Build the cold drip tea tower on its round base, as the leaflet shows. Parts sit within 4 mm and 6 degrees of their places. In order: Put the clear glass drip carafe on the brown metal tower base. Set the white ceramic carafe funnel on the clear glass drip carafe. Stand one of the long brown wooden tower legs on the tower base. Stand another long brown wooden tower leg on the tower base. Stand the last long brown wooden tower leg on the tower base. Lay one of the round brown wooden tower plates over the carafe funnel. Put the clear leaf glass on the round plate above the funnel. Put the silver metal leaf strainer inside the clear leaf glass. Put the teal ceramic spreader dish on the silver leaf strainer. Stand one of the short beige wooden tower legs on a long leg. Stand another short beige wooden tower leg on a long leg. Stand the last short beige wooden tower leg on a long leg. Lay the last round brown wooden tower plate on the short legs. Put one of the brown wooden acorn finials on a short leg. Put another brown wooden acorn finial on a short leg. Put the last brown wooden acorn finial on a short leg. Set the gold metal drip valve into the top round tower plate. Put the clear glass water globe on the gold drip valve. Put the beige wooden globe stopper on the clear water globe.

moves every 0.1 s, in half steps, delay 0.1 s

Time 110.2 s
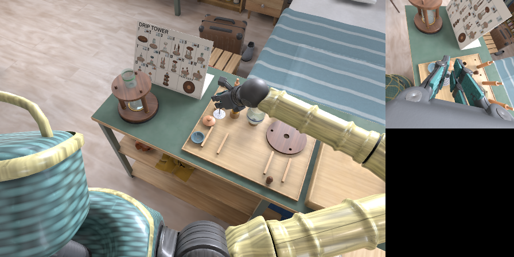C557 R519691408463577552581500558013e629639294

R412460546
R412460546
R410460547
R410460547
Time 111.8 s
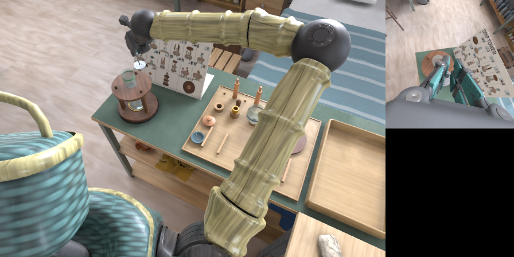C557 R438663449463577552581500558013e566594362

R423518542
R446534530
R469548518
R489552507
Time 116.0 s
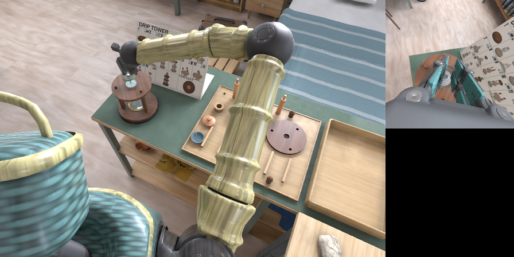C557 R423695457463577552581500558018e546605378

R548452467492492491510e548474467
R570472454489490488500
R583498445486486486509
R589516441484484484500
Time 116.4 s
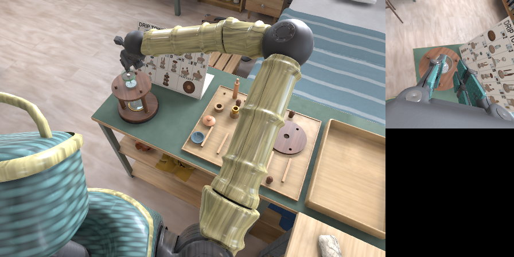C557 R435687449465582545577498563032e559601370

R586532442484484484508
R585546443484484484500
R580558445483484483508
R577564449483484483500
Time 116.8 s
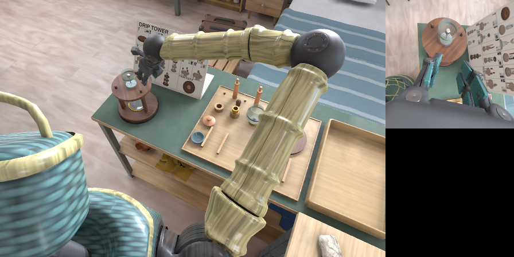C557 R454694437470590532569497572048e573605364

R574568450483484483508
R574568450484484484500
R577568449486484483508
R577570449486484483500
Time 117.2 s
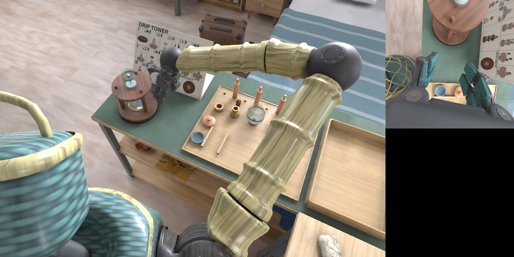C557 R471709426478596519559498580064e582610359

R574570450486486483508
R572570451487486481500
R571572453487486481507e523528491
R569574456489486483500
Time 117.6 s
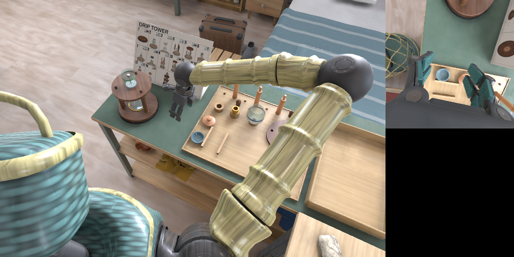C557 R487724415489599508550499587080e588616356

R559574461490488484504
R545574468492490488500
R531570479495494490500
R513560490
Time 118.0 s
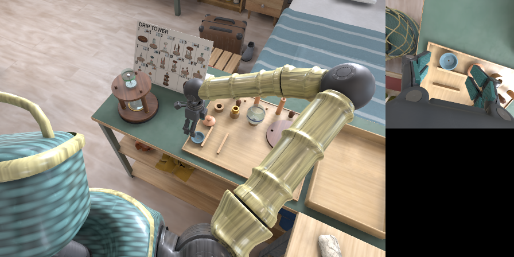C557 R499740407499600500542500591088e590621357

R503548497
R500536500
R500524497
R498512499
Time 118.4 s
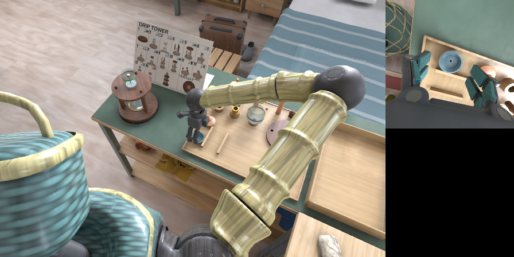C557 R500750406500600500542500591088e588625360

hold
R500502500
hold
hold
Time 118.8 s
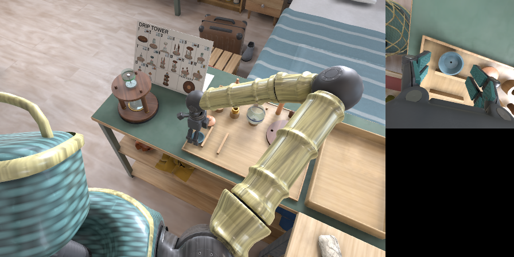C557 R500751406500600500542500591088e588626360

hold
R499502502
R499508502
R500518503
R502524504
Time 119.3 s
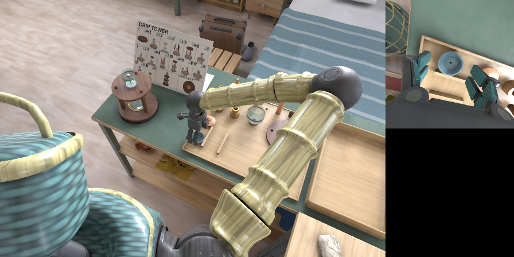C557 R500753406500600500542500591088e588627361

R500526503
R500522500
R500516500
R500508500
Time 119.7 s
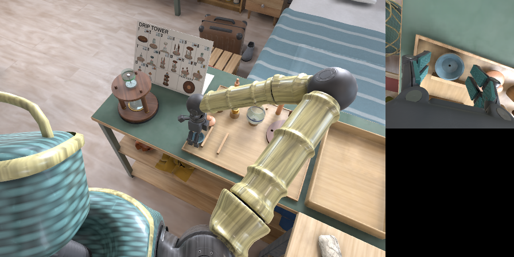C557 R501758407500600500542500591088e587629363

R498504499
hold
hold
R500498500500500500460
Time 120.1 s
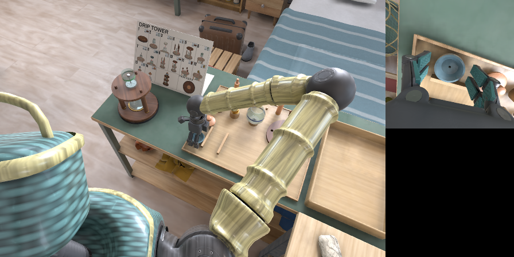C557 R500759407500600500542500591088e586630363

R500498500500500500460
R500500500500500500460
R498500499500500500460
R498500499500500500490
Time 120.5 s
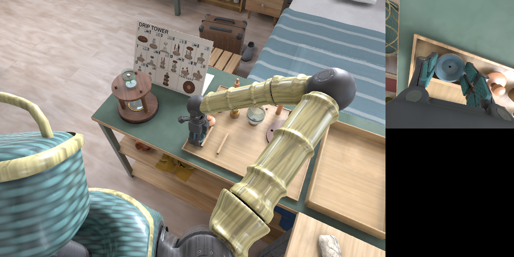C557 R501759407500600500542500591061e587629363

R500500500500500500490
R500500500500500500490
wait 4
R498496499
R498490499
R499474502
R496456502e513484485
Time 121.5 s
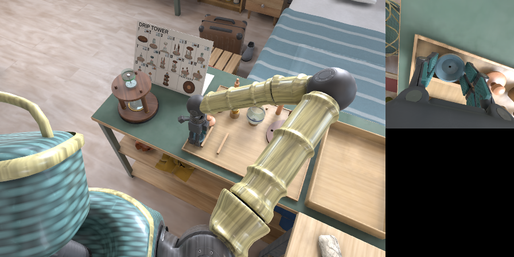C557 R501757407500600500542500591061e587628362

R492436504
R487420510
R474410515
R464408522
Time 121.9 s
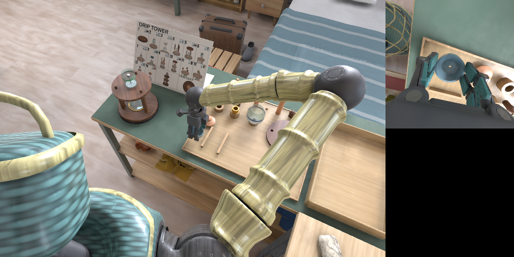C557 R499745408500600500542500591061e588623359

R454412529
R448416534
R441420536
R438424539
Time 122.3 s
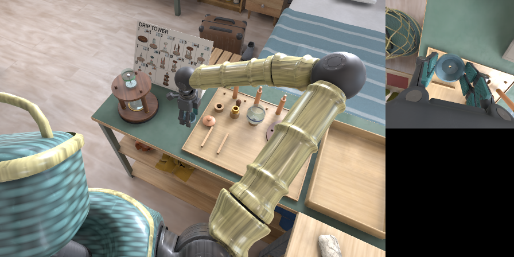C557 R489725414500600500542500591061e582613360

R435428540
R435430540
R437428541
R436428542500498500500
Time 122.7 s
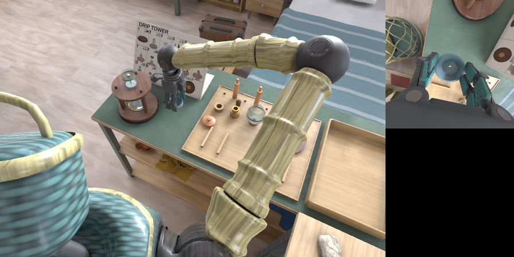C557 R474707424500600500542500591061e568604366

R434430541
R434430541
R434430541
R434434541
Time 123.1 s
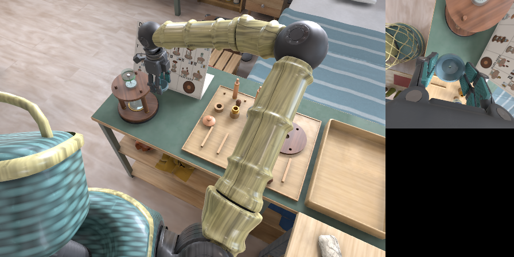C557 R459691433500600499541501591061e554598371

R427442546
R422452549
R417466553
R415484554
